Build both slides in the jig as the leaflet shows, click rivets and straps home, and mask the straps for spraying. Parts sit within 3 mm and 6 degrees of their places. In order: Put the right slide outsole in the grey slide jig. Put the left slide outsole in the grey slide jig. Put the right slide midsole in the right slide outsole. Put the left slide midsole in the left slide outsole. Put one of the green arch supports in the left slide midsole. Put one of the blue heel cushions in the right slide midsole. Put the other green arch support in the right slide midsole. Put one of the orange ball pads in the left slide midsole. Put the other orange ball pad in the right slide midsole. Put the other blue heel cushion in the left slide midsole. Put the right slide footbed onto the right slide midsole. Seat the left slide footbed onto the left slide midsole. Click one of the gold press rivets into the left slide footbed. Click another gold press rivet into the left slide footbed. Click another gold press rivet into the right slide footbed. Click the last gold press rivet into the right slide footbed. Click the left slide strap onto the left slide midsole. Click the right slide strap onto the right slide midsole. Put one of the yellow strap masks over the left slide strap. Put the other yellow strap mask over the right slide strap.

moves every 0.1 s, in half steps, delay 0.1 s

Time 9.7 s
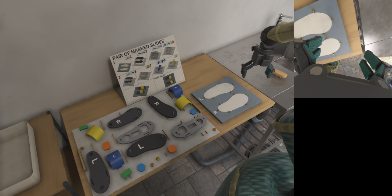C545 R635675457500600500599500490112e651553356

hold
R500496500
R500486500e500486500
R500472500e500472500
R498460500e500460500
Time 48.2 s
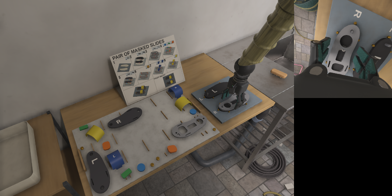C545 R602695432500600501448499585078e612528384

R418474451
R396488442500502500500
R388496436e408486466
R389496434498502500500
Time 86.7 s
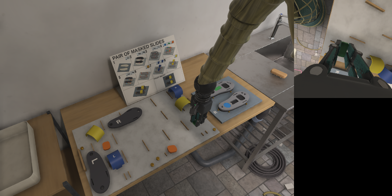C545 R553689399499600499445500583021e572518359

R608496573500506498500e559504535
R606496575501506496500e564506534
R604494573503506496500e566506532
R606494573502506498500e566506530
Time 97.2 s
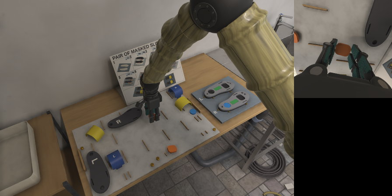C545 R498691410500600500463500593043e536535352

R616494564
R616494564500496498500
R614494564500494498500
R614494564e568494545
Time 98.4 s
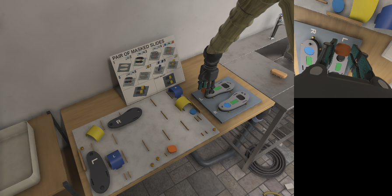C545 R576688453500600500453500588043e592532386

R614494564
R604498558
R587502550
R558516533502500498500
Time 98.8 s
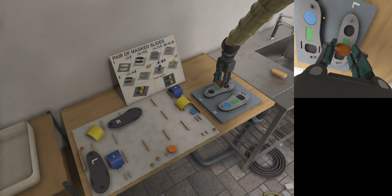C545 R597687465499600499452501587043e605535391

R533526519
R513524506
R502514500
R499508496
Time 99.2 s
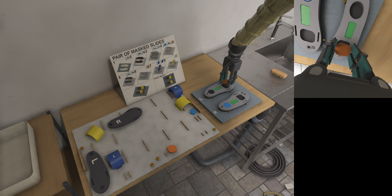C545 R606692470500600499451500587043e610539395

R499504496
R497502495
R497502495
hold
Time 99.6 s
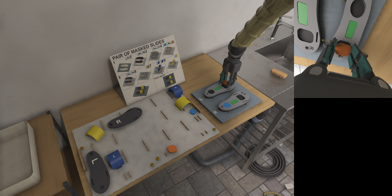C545 R606694470500600500452500587043e610540396

R500500498
R500500500
hold
hold
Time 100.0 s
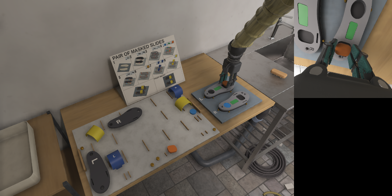C545 R606694470500600500452500587043e610541396

hold
hold
hold
hold
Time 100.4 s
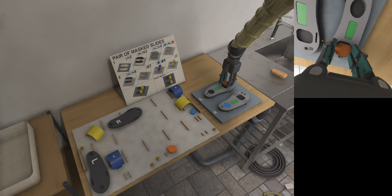C545 R606695470500600500452500587043e610541397

hold
R499496496
R499496496
R499498496
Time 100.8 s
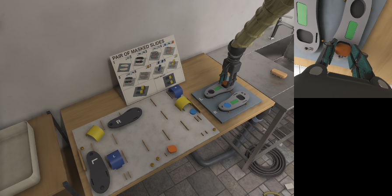C545 R606694470500600500452500587043e610540396

hold
hold
hold
hold
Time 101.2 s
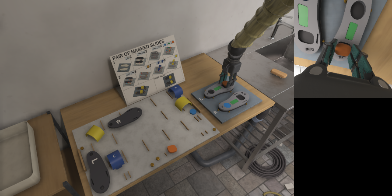C545 R606694470500600500452500587043e610541396

hold
hold
hold
hold
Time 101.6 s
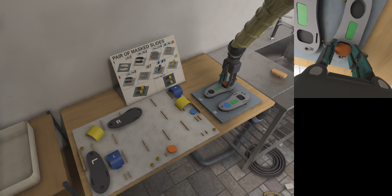C545 R606695470500600500452500587043e610541396

R498504498
R498510500
R498512502
R498510502
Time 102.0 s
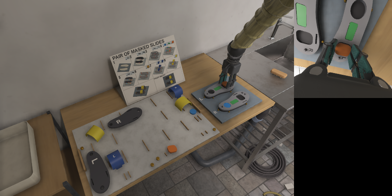C545 R605696470500600500452500587043e610542397

R500506498
R501502496
R501500496
hold
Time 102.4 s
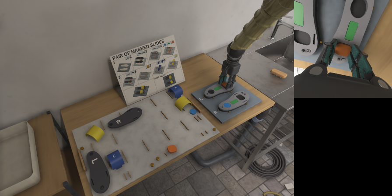C545 R606698470500600500452500587043e610542398

hold
R498498498500500500510
R498498498500500500505
hold
hold
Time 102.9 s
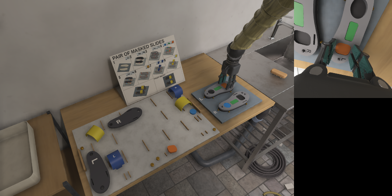C545 R605697470500600500452500587048e610542398

hold
hold
hold
R500498498
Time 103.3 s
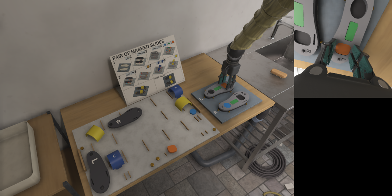C545 R605698470500600500452500587048e610543398

R500500498
hold
hold
hold
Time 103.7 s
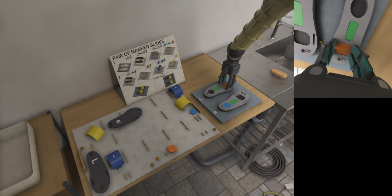C545 R606698470500600500452500587048e610543398

R498476498
R493456493
R478450472500498500500
R457458449500494500507e470458459
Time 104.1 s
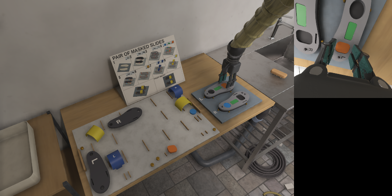C545 R605694470500600500452500587048e610540396

R435474423500486500500
R419488405500476498500
R417494396500466498500
R415496396500458500500
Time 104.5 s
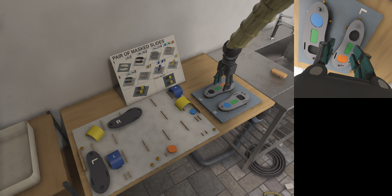C545 R592688456500600500443500582055e602530386

R414500400500454502500
R415502404498454502500e470482473
R417506406498454502500
R415504404498454500500
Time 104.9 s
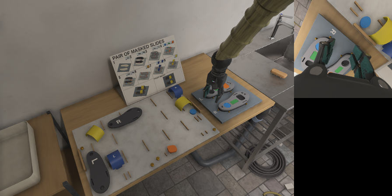C545 R574687433500600501419500559055e595525378

R414498400500452500500
R416496400500454502500
R414498402498454502500e457488465
R415502404498454502500
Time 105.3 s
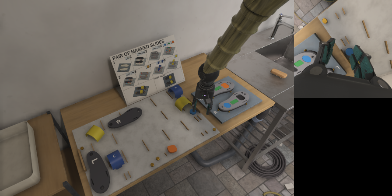C545 R556688412500600501404500528055e585521370

R414502402498454502500
R414498400498454502500
R416498402500458500500
R416500402500462502500e442496455
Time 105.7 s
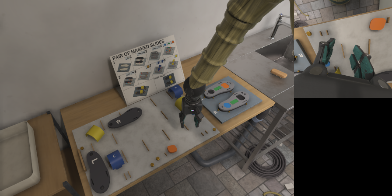C545 R537688391501600500400501494055e573519362

R421502411498474502500
R433508425498484502500
R453520448
R472530471498498502500
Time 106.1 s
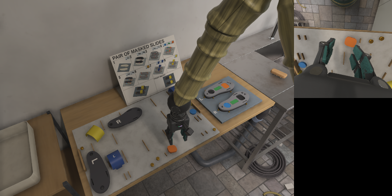C545 R520690370501600501404501472055e557520350

R487528490
R496520499
R500510500
R500508500
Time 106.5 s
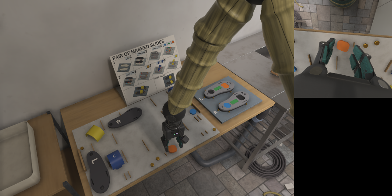C545 R517695368500600500404500472055e553523352

R498506500
R498504500
hold
hold
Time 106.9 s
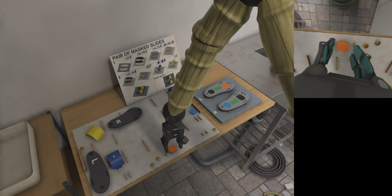C545 R517696368500600500404500472055e552524353

hold
R500500500
hold
hold
R505506495494500511500
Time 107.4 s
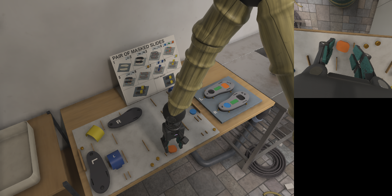C545 R517696368500600500404500472055e552524353

R512512490488498523500
R516514490484498528500
R514516490484498526500
R505514491491500517500
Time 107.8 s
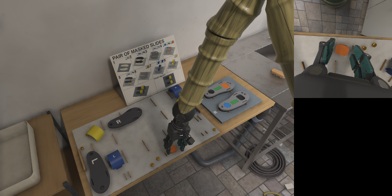C545 R519699367485598491406483472055e564527367

R499512494
R495510495
R496508497
R500508500
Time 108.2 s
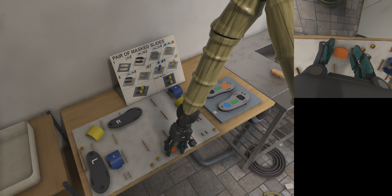C545 R519702365480597489407478472055e569531375

R500506500500500500483
hold
hold
hold
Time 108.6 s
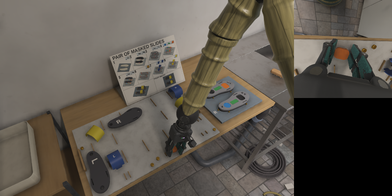C545 R519703365480597489407477472043e568531376

hold
R499496504
R499490506
R501474506
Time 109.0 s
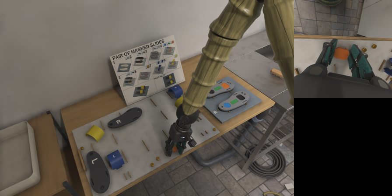C545 R519702366480597489407478472043e569531376

R507456507
R527450520500502500500
R553456538498506498500
R580472561497518493500e590480506
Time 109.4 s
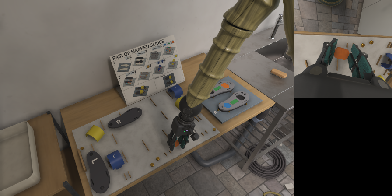C545 R523693370480597489406477473043e578526374

R598486576497530491500e581484502
R603492578496542489500e565486498
R605494581496548485500e550486491
R605494583498552484500
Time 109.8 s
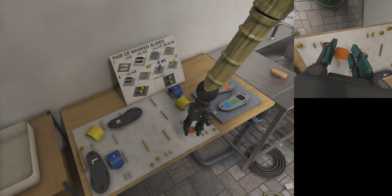C545 R544690386482598490402482498043e598523376

R605496583498552486500
R605494583500552486500
R607494581500552486500
R605494581500552486500e505494493
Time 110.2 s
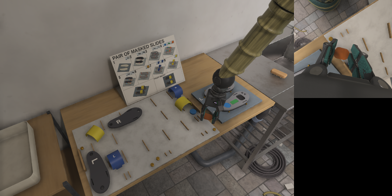C545 R567689403488599494407492536043e608521375

R605494583502552488500e499498496
R604494585502552488500e496500501
R607494583502552488500e497504508
R605494581504550488500e498508512
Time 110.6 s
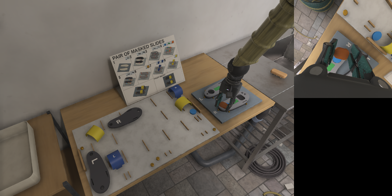C545 R589688421494600496427498568043e612521375

R605496583504546488500e498512516
R596498575503534492500e491516521
R581502565503520494500e484520524
R558516545e481524530
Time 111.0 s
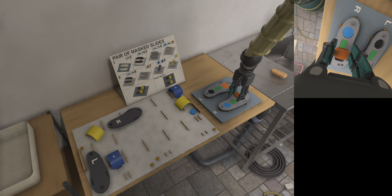C545 R612687439499600499451500587043e613525380

R535528526502504498500e491526531
R515526510
R504514503
R500508498
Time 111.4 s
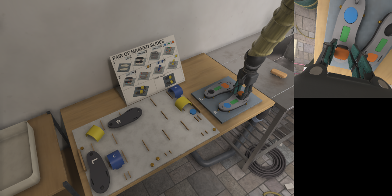C545 R617692443500600500452500588043e612529384

R500508498
R500506500
R500504500
hold
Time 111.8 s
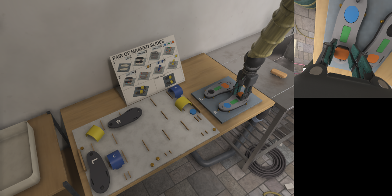C545 R617694443500600500452500588043e612530386

R498500498
hold
hold
hold
R500508500
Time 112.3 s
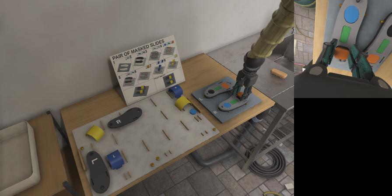C545 R617694443500600500452500588043e612530386

R498514500
R498512500
R498508500
R498504498
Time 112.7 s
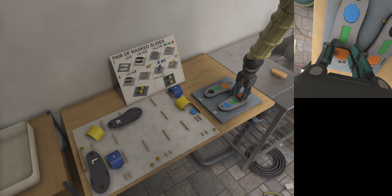C545 R617697443500600500452500588043e612532387

R500504498
R500502498
hold
R498500498
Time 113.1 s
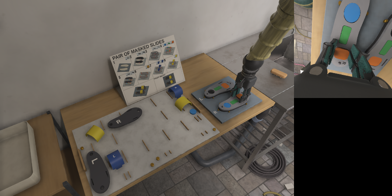C545 R617698443500600500452500588043e612532388

hold
hold
R500498500
R500498500500500500510
R500498500500498500506
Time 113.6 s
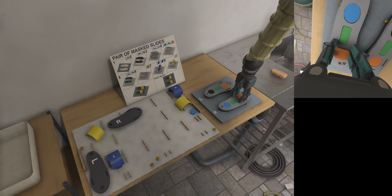C545 R617698443500600500452500588043e612532388

hold
R500498498500500500500
hold
hold
R496480497
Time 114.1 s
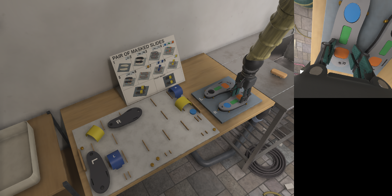C545 R617698443500600500452500587049e612532388

R490460497
R471450492500500502500
R446454484497502506491
R415470477492502515500e493482481
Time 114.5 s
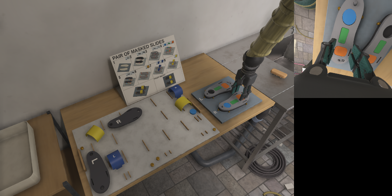C545 R614691442499600500452500588049e611528383

R391484473488504524500e485494492
R381494472485504530500e474500500
R377494469485504530500e477506505
R375492469485506532500e498510512
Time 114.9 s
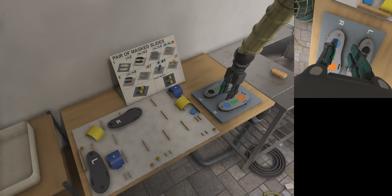C545 R592687437484598492454499589040e606526381

R380492467483506532500e505514517
R389498471486504526500e499516520
R400506477491502521500e501518522
R426516481494502513500
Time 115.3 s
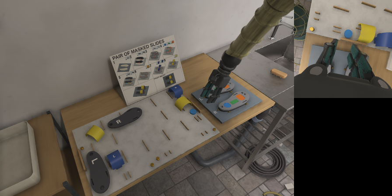C545 R567686431465592483457500590040e604528383

R454522485
R477520490
R489516494
R494512497
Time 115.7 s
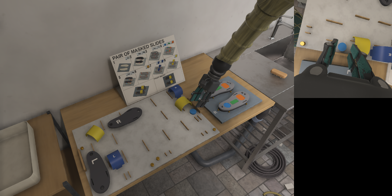C545 R555690427460589481458500591040e603531387

R496508497
R498506498
R498502498
hold
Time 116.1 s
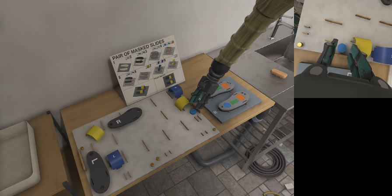C545 R554692427459589481458500591040e603533389

hold
R500500498
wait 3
R490512497500508500500
R481526493500516500500
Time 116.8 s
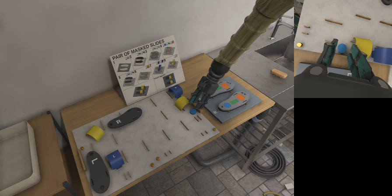C545 R554692427459589481458500591040e603533389

R479530491500514500500
R481524491500510500500e502516516
R489514494e500510510
Re501506504
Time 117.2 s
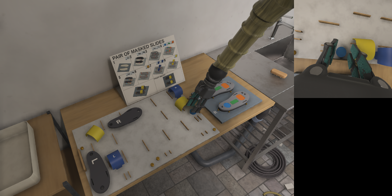C545 R550698426458589485467501594040e604537393

R500500498
hold
hold
hold
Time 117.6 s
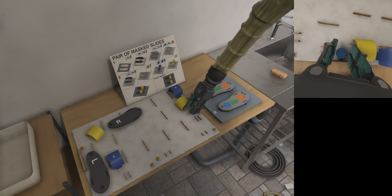C545 R550699425457589485468500595040e604538393

R494510497
R488520496
R492518497e498514512
Re499504504
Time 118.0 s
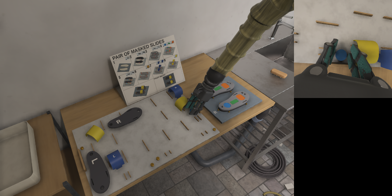C545 R549702425458589485467501595040e604539395

hold
hold
R498498498500500500491
R498500500
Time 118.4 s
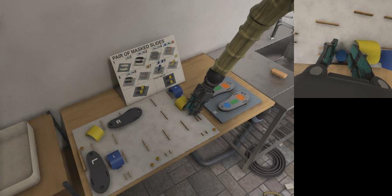C545 R549702425458589485467500595040e604540396

hold
hold
R500496498
R500478498
R500454500e493466467
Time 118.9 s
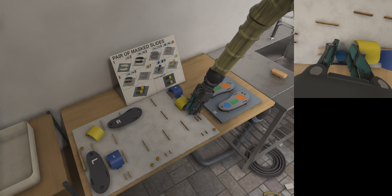C545 R548702425458589485467501595034e604540395

R504434503e487452452
R511426508e488450446
R528434527500498500500e496462459
R551456548500496500500e505482481
